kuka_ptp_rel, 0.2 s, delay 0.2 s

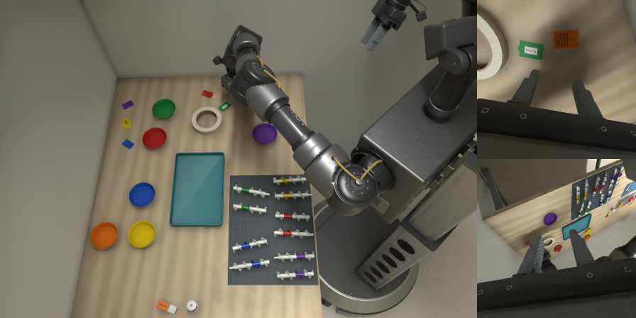R joints 163 -15 141 141 71 35 139, 347 -159 347, 4 61 -79, -74 55 39, 42. L joints 98 -2 -126 52 -65 28 -35, 654 106 57, 0 0 -100, -3 -100 0, 54. Torso joints 684. Base. Camera -59 683 1251, 38 -29 -88, -68 -74 -5

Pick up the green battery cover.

R: PTP_REL {A1 -0.32, A2 -0.38, A3 0.77, A4 -0.66, A5 0.54, A6 -0.23, A7 0.60}
L: PTP_REL {A1 0.35, A2 2.42, A3 1.02, A4 3.13, A5 -0.07, A6 -2.01, A7 1.27}
SET_base({forward 0.0, left 0.0, turn_left -0.57})
